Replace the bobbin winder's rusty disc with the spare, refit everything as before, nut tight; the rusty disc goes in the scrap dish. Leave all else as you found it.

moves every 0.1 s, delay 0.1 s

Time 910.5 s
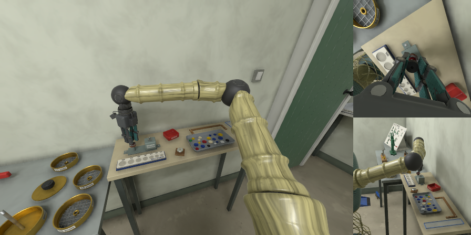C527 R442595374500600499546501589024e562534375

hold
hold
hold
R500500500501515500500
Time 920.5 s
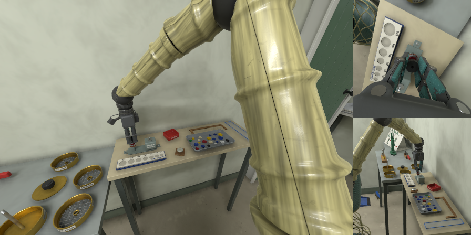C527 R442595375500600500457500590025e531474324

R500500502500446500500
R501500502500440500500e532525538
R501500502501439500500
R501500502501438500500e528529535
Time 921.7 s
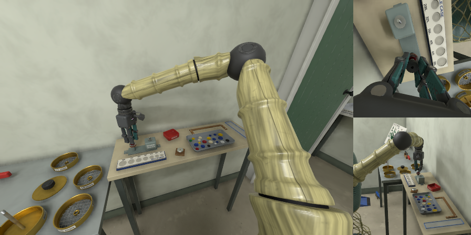C527 R441595374500600500484500401024e557504358

R503500502501444499500
R503500502501445499500e508524515
R503500502501445500500
R503500503501445500500e507524513
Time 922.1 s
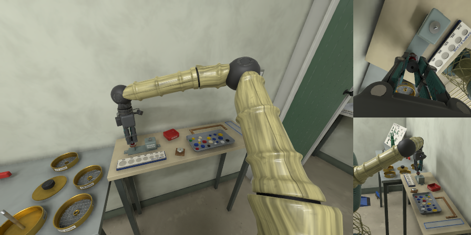C527 R442595374500600500561500421024e560514365

R502500503501445500500
R502500503501445500500e505522511
R502500503501444500500
R502500503501445500500e504520510
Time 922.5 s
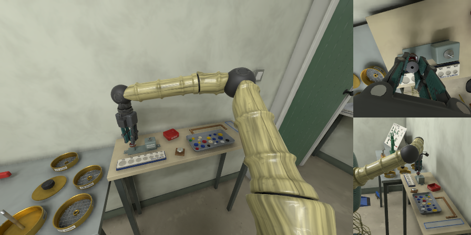C527 R441594374500600499600500490024e561523370

R502500503501447500500
R502500503501447500500e503519508
R501500502501447500500
R501500502501449500500e502518507
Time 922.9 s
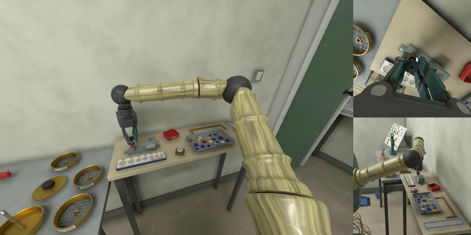C527 R442594374500600499577500564024e562530374

R501500502501466500500
hold
hold
hold
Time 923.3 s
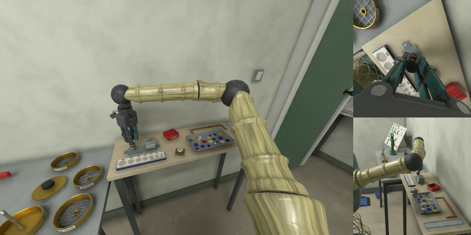C527 R442594374500600499547501588024e562535375

R501500502501499500516
hold
hold
R500500500500500500500
R500499500500510500500
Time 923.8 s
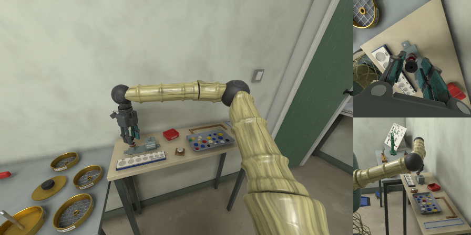C527 R442594374500600500546500589040e562535375

R500499500500530500500e500491497
R500499500500545500500
R500500500500551500500e499485494
R500500500500552500500
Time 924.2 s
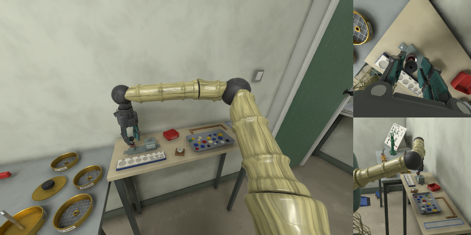C527 R442595374500600500576500564040e562531374

R499500500500552501500e499484492
R500499500500554500500
R500499500500554500500e498482491
R500499500500554500500
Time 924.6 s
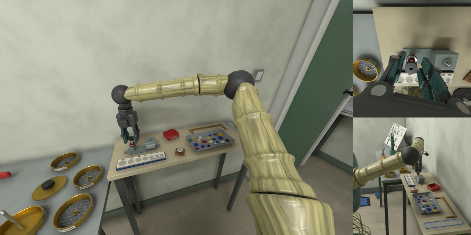C527 R442595374500600500600500491040e562524370

R500500500500554501500e497481490
R500499500500555501500
R500500500499554500500e495480488
R500499500499554500500e494481488
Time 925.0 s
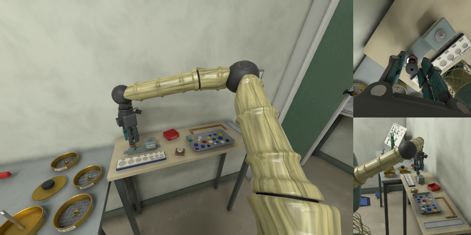C527 R442595375500600500561500421040e560515366

R500500500500555500500
R500499499500555500500e492476485
R499499499500555500500
R499500500500556500500e490476482
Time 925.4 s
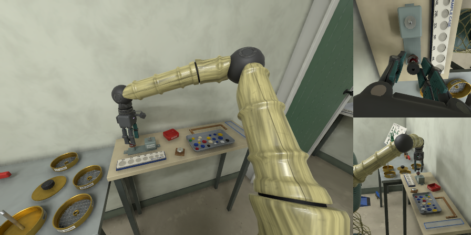C527 R442595375500600500484500401040e558506360

R500500500500557500500
R500499500500557501500e487474478
R500499500500559501500
R500500500499559500500e482474474
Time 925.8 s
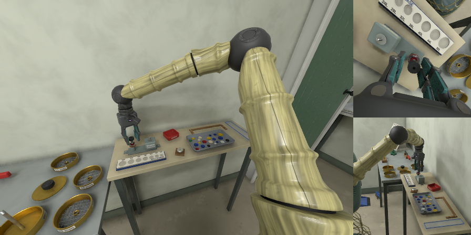C527 R442595375500600500415500447040e552495351

R500499500499560500500
R500500500500559500500e477474470
R500499499500560500500
R499500499500559500500e472477467
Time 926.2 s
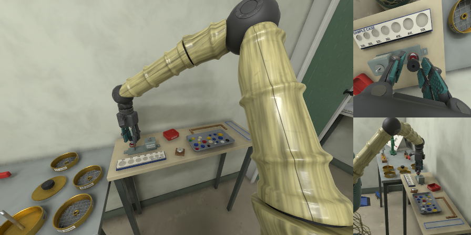C527 R442595375500600500406500533040e543483338

R499500500500557500475
R500499500500539500500
R500499500500516500500
hold
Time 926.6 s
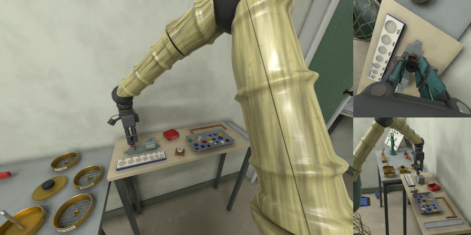C527 R442595375500600500456500590025e532474325

R500499502500498500500
R500499502501479500500e515508516
R500499502501455500500
R500499502500442500500e532523537
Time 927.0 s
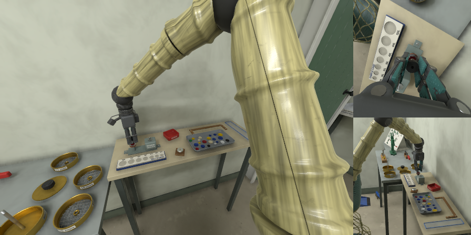C527 R442595375500600500449500586025e534475327

R500499501500439500500
R501499501500438500500e530529536
R501499501500439500500
R501499501500439500500e525531532
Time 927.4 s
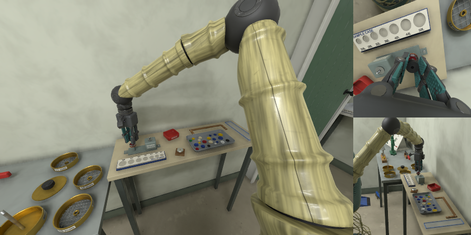C527 R442595375500600500401500517024e545485341

R502499500500439500500
R502499500500440500500e519530527
R503499501500441499500
R503499501500442499500e515529523
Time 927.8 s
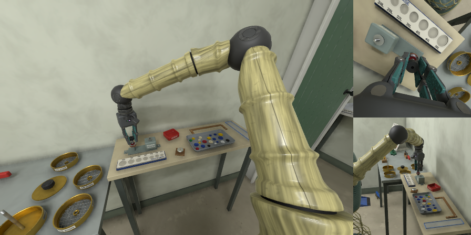C527 R442595374500600500425500434024e554497353

R503499501500443500500
R503499502500443500500e512527519
R503499502501443500500
R503499502501444500500e509524515
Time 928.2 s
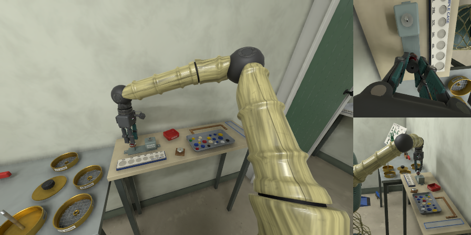C527 R441595374500600500500500400024e558508361

R503499502501445499500e508525515
R503499502501445499500
R503499502501446500500e506521511
R503499502501446500500
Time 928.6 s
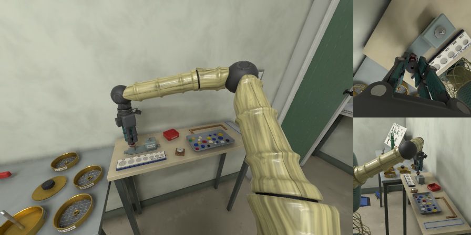C527 R441595374500600500574500433024e561518367

R502499502501445500500e504522511
R502499502501445500500
R502498502501445500500e504519509
R502498502501446500500
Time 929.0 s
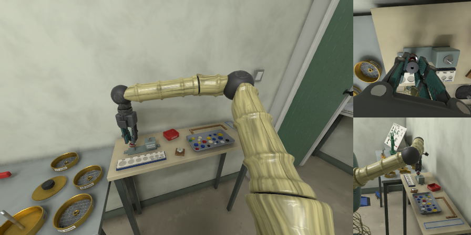C527 R441595374500600500600500507024e562526371

R502497502501447500500e502517507
R501496502501448500500
R501498502500454499500e501515506
R501498501500473500500
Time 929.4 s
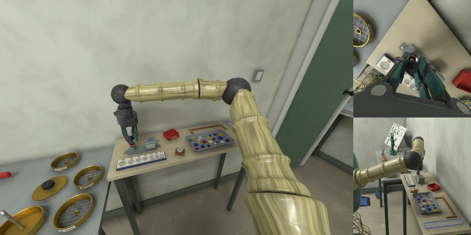C527 R442594374500600500566500576024e562533374

hold
hold
R501493501
R500488501500502500500
